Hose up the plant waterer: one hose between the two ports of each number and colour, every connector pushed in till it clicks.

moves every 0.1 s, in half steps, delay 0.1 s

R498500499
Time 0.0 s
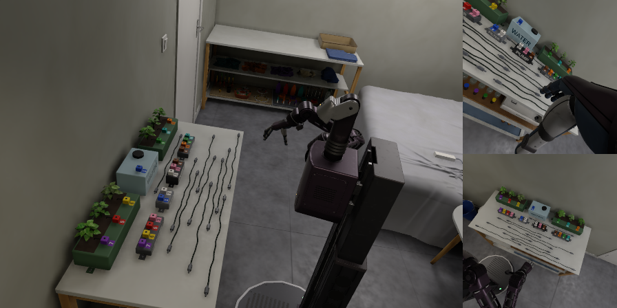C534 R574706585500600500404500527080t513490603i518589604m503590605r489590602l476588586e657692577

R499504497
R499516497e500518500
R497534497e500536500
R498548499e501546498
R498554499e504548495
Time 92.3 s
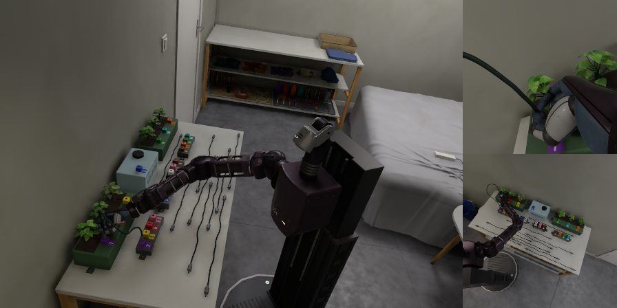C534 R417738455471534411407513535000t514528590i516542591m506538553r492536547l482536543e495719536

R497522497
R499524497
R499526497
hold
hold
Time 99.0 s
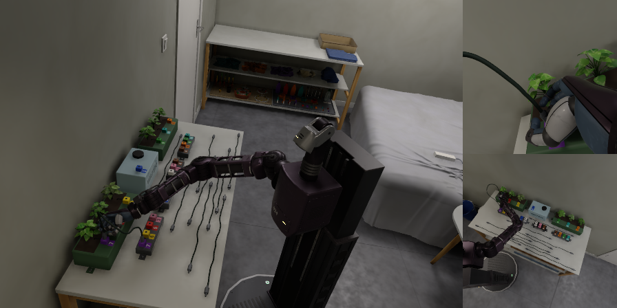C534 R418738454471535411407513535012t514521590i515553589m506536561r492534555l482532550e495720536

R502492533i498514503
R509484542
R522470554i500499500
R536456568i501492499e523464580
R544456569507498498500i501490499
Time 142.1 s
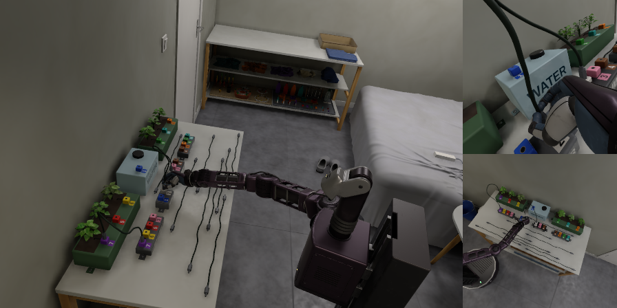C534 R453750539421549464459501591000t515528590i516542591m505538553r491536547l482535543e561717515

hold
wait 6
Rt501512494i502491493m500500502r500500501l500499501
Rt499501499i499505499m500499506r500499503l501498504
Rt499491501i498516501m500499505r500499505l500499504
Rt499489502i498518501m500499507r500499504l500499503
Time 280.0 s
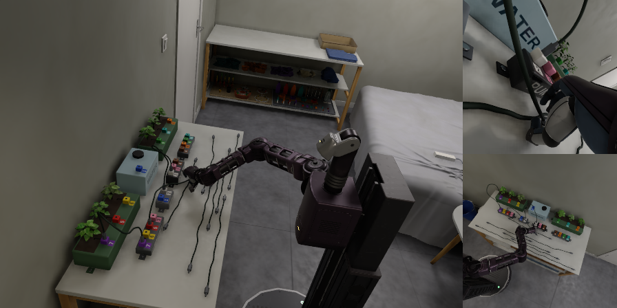C534 R479767572489591539432465564013t514521591i514558591m505537562r491534555l482532550e556709568

hold
hold
R501468496e502478507
R500440496
R498432493
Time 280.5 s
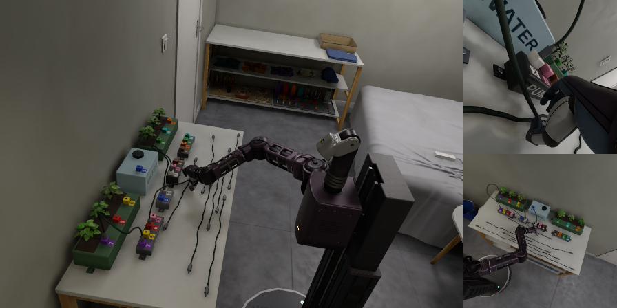C534 R478763572489591539432464564013t514521591i514558591m505537562r491534555l482532550e556708568

R498448493501500498500e499474504
R500470496e496480500
hold
R501498498
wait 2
R507510505503494499500
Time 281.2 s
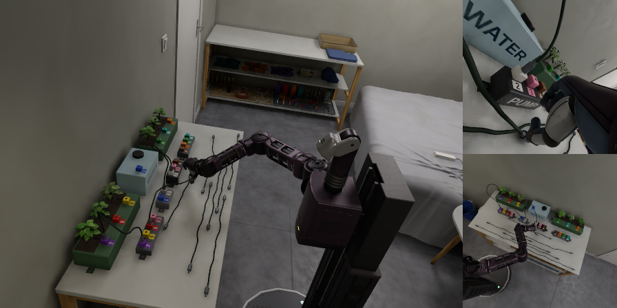C534 R478754571490591539432465564013t514521591i514558591m505537562r491534555l482532550e556702570

R511522511508488497500
R516530515510484495500
R514532514510484495500
R513536511508486495500
R509540510506490496500
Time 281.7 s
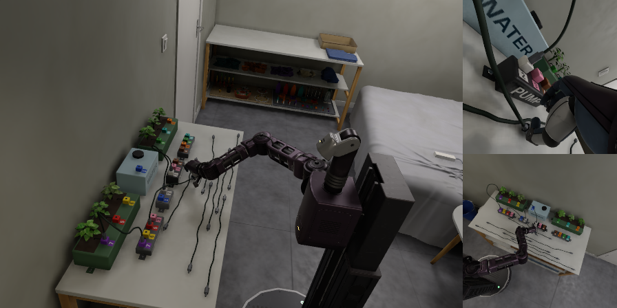C534 R480760574489589544425463555013t514521591i514558591m505537562r491534555l482532550e559704571

R507536505503494497500
R504524501
R503512499
hold
hold
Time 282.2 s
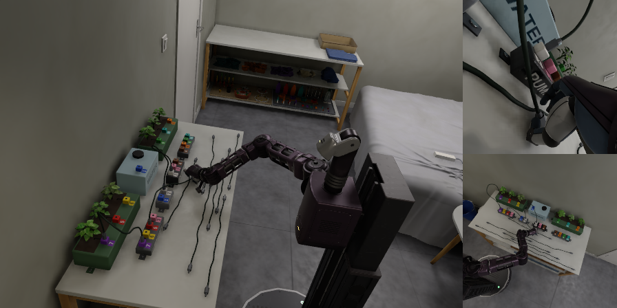C534 R482767576488588546421464550013t514521590i514558591m505537562r491534555l482532550e560707571

R501498498t501505500i501495500
hold
hold
Rt500502500i500495500
Ri500495500
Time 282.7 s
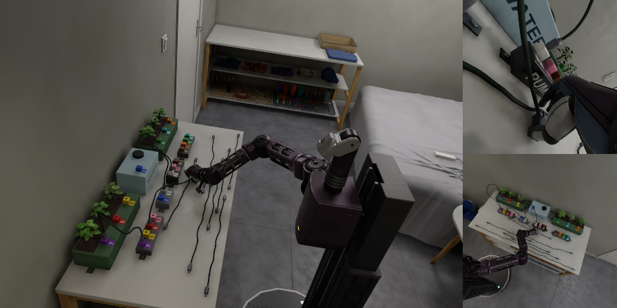C534 R482767576489588545421464550007t515526590i515554591m505537562r491534555l482532550e560707571

Rt499501500
Rt500502500i501495500
Rt500503500i501495500
Rt500504500
Rt500504500i500495500
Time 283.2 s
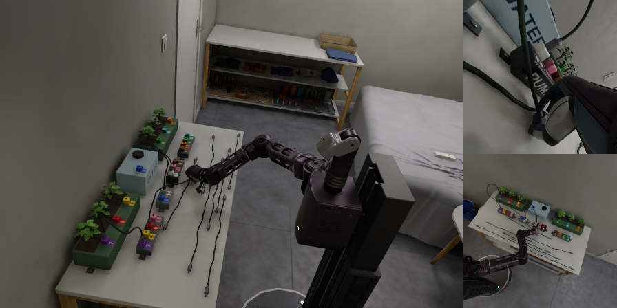C534 R482767576488588545422464550001t515528591i516546592m505537562r491534555l482532550e560707571

Rt500503498i500496498
Rt501510494i502490493m500500498r500500498l500501498
Rt503517489i504484488m500500497l501500498
Rt503518489i504484488r500500497
R501496498t502517490m500500497l501500498
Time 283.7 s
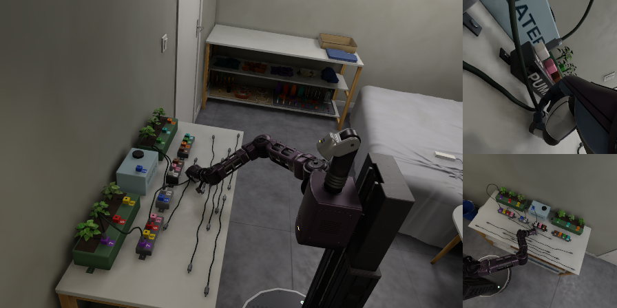C534 R482767576488588545422464550000t515530590i516544591m506537560r491534554l482533548e560707571

R501482498i503485490m500500497r500500498
R498462493499500502500r500500498l500500498e503476508
R487442478490494503500m500500497r500500498l500500498
R480432458480490501500
R493436435472488500500m500500498r500500498l500501498
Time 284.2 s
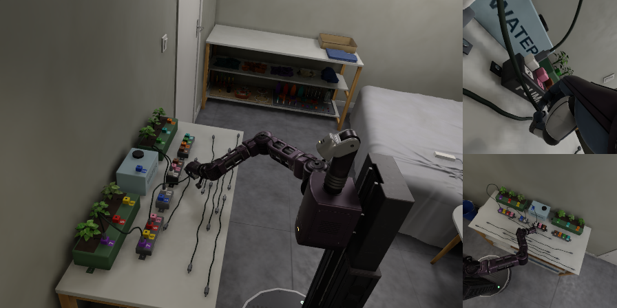C534 R480759573486590541421465550000t515530590i516544591m506537556r492534551l482533545e561703572

R518450419470486501500m500500498r500500498
R548468414467486502500
R565482416465486502500
R561492431472488500500m500501498r500501499l500501499e539490521
R545496449478492500500
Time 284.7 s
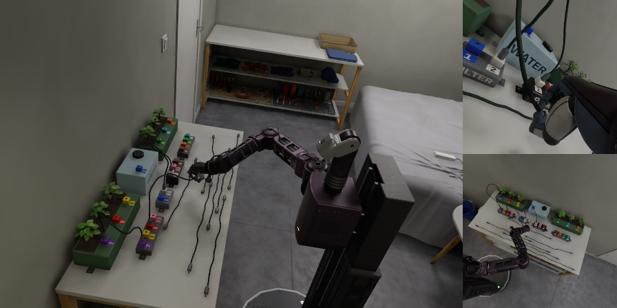C534 R488750553482597513415478548000t515530590i516544591m506537554r492534549l482534544e567699577

R524498471487496499500
R511500487
Rr500501499
hold
hold
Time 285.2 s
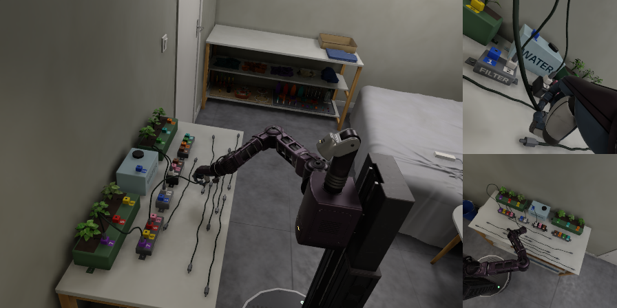C534 R492750547482598506414481547000t515530590i516544591m506538552r492535548l482535543e571698579

hold
hold
B503503500
B513511498
B524520496
B530525495
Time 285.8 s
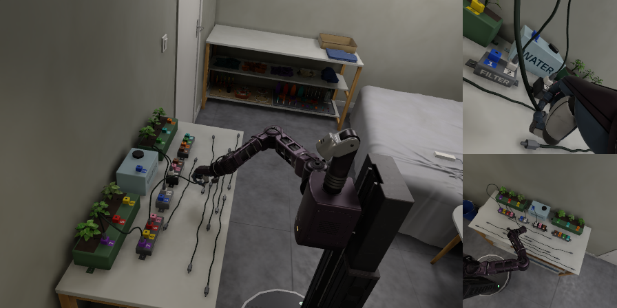C534 R490750546481598505414481548000t515530590i516544591m506538552r492535547l482535543e569698577

B527523496
B516514498
hold
hold
hold
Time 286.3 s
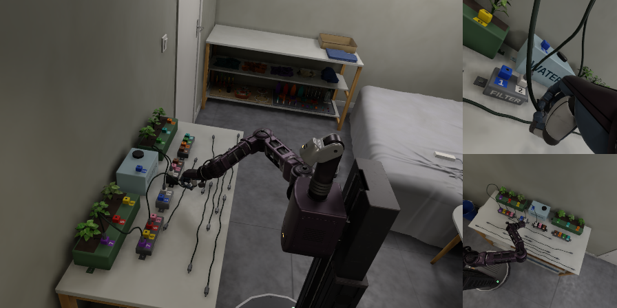C534 R480750540482598506414482548000t515530590i516544591m506538552r492535547l482535543e559698570

hold
hold
hold
hold
hold
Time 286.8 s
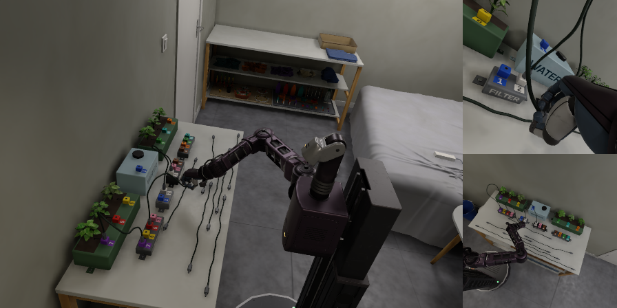C534 R480750540482598506414481548000t515530590i516544591m506538552r492535547l482535543e559698570

R500498496
R496492483492498503500
R493482469483496506500
R490472453473494509500
R486466441466492510500
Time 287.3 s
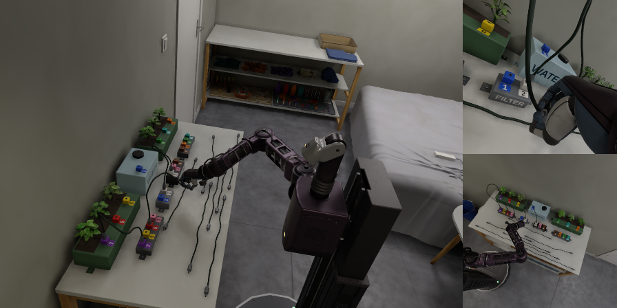C534 R479748536479598498414483548000t515530590i516544591m506538552r492535547l482535543e559698570

R483464433461490513500
R482464431461490513500
R483464433461492513500
R483464433461494513500
R483464433461494513500e491500496
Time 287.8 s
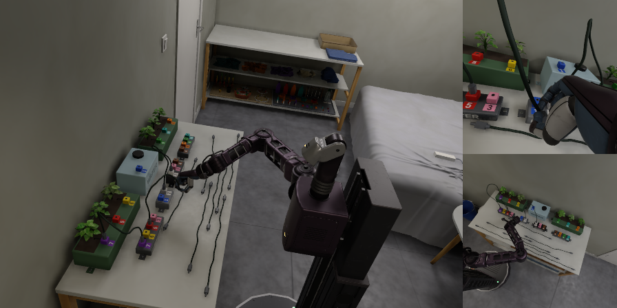C534 R474739518471589465412490547000t515530590i516544591m506538552r492535547l482535543e558698569

R483464433461494513500
R483464433461494513500
R481464433461494513500
R477464433461496513500
R468466438461496511500
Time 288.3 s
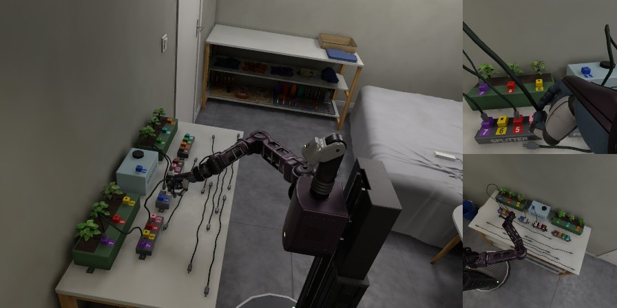C534 R469729501465568436411496545000t515530590i516544591m506538552r492535547l482535543e554700567

R449468448467498509500
R429472462476498508500e451504466
R409484486
R393494510495500502500
R385500526
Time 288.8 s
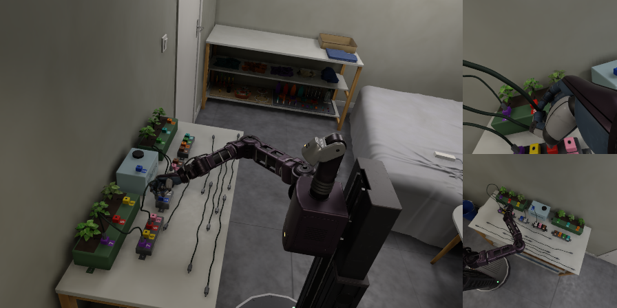C534 R452722492463550422410500543000t515530590i516544591m506538552r492535547l482535543e543702560

R386504529
R388512517
R397520499
R427526478
R455530466
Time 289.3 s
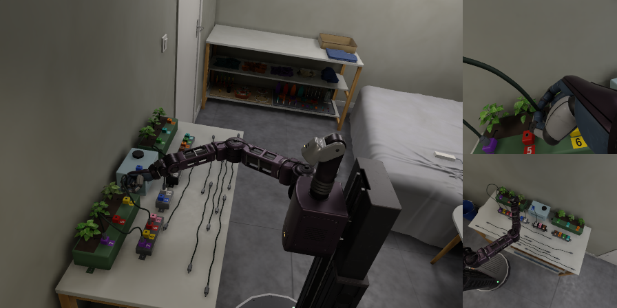C534 R425725495463549421410501543000t515530590i516544591m506538552r492535547l482535543e527697543

R478526468
R490518477
R496506488
hold
hold
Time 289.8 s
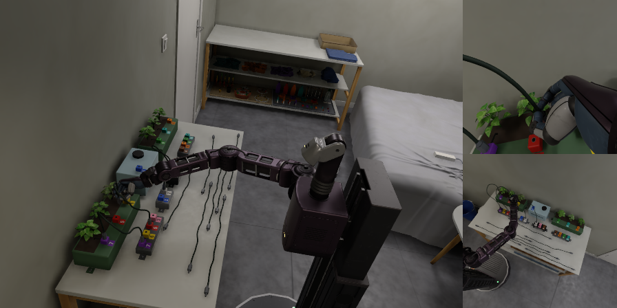C534 R420730489462550422410500544000t515530590i516544591m506538552r492535547l482535543e521701533

hold
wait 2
R501506481491500501500
R499514463482500502500
R499520459478502502500
R498518465482502502500
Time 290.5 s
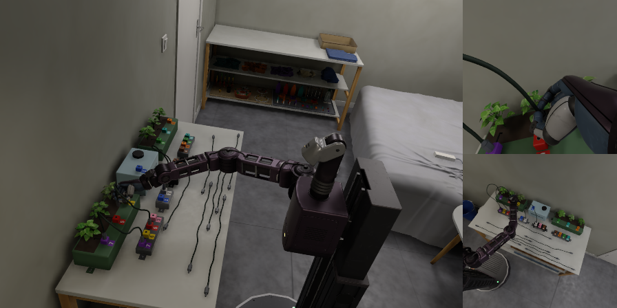C534 R420732486462545419410502543000t515530590i516544591m506538552r492535547l482535543e521704531

R501516475487502501500
R500516483491500501500
R502510490
R502504494497500501500
hold
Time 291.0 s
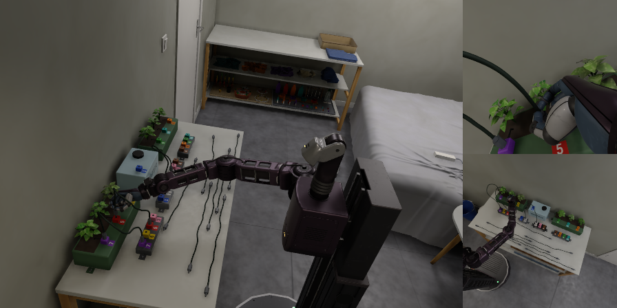C534 R419736480461535415410507544000t515530590i516544591m506538552r492535547l482535543e520709527

hold
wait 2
R503498499501500498500
R503500499
R503502499
R503506499
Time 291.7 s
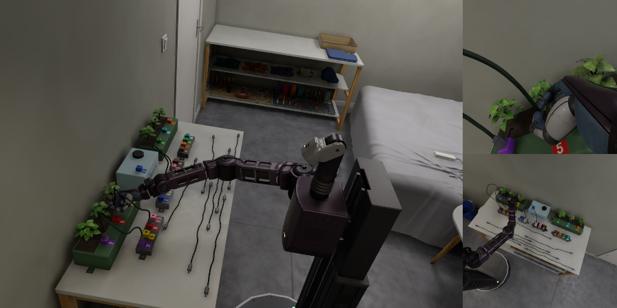C534 R419736480461535415410507544000t515530590i516544591m506538552r492535547l482535543e520709528

R503508499
R503512497
R501514496
R501514496
R501514498
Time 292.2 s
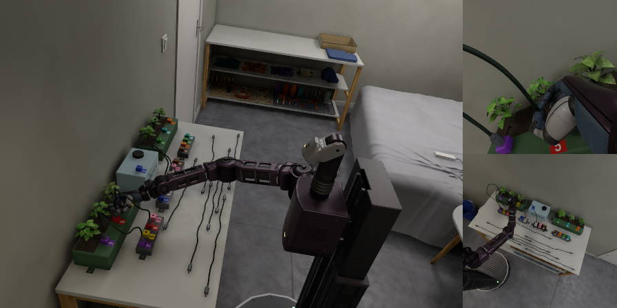C534 R419738480461535415410507544000t515530590i516544591m506538552r492535547l482535543e521711527

hold
hold
hold
hold
hold
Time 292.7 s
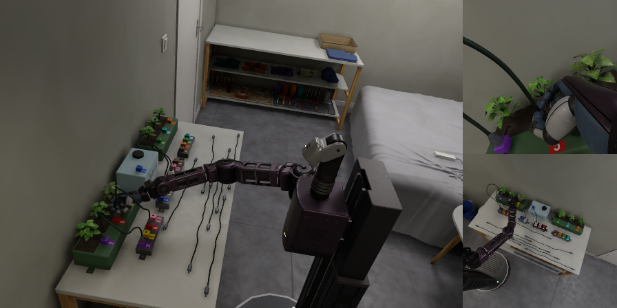C534 R419738480461535415410507544000t515530590i516544591m506538552r492535547l482535543e521712526

hold
R501512496
R500516494
R498520493
R498522495
R500524496
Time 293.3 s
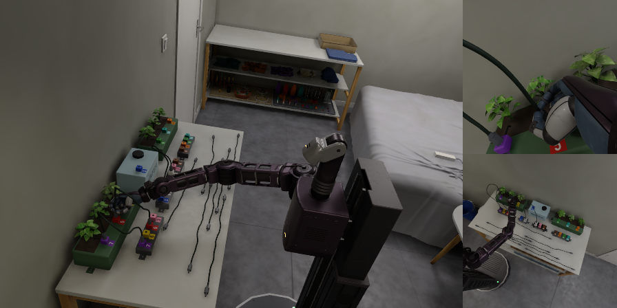C534 R419739480461535415410506544000t515530590i516544591m506538552r492535547l482535543e521714525

R501526498
R501528498
R501528498
hold
hold
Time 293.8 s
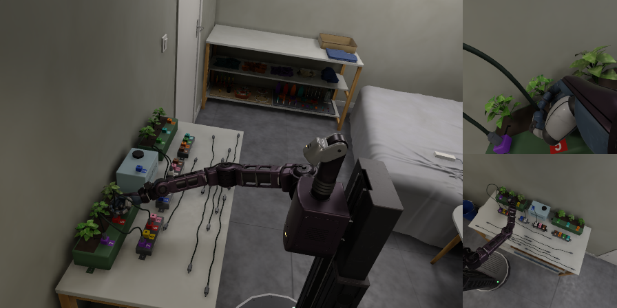C534 R419739479461534415410506544000t515530589i516544591m506538552r492535547l482535543e521715523

R502528501
R503528503
R503530503
hold
hold
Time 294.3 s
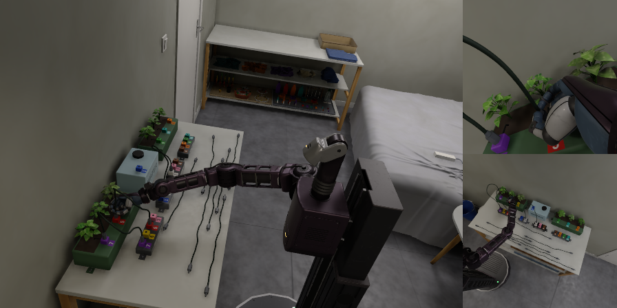C534 R419740480461535415410506544000t515530589i516544591m506538552r492535547l482535543e521716524

hold
hold
R503512499
R503504499
R503498499
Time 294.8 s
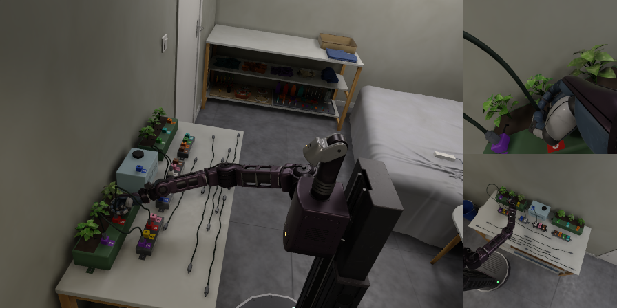C534 R419740480461535415410506544000t515530590i516544591m506538552r492535547l482535543e521715524

R503496499
hold
hold
R503498497
Rt502517491r500501499
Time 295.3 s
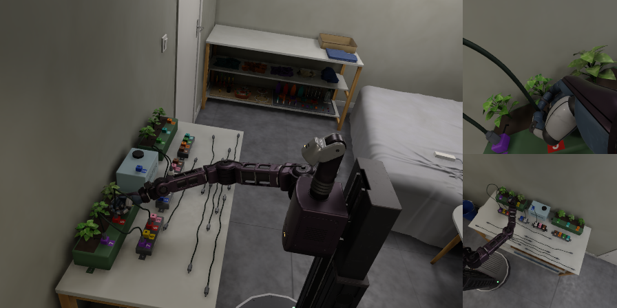C534 R419740480461535415410507544000t515530590i516544591m506538552r492535547l482535543e521713526

Rt501511494i501491493m500499502r500500501l500500501
Rt500500499i499503499m500498506r500499503l500499503
Rt500492501i498512500m500500507r500499505l500499504
Rt499490501i497514500m500500508r500499504
Rt499490501i497512500
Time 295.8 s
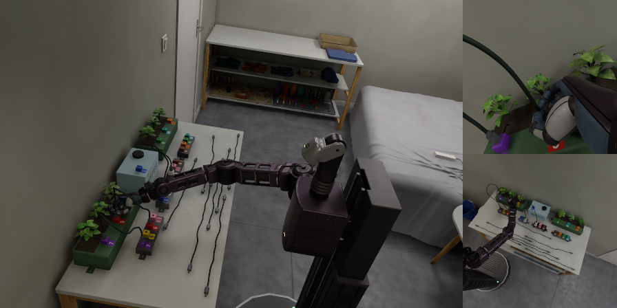C534 R419740480461535415410507544001t515529590i516548591m506536557r492535550l482534545e521713526

Rt499496500i499505500r500500502l500500501
Rt500499500l500500501
R503498499t500501500i500499501r500500502l500500501
R507494509r500499503l501499503
R513488522
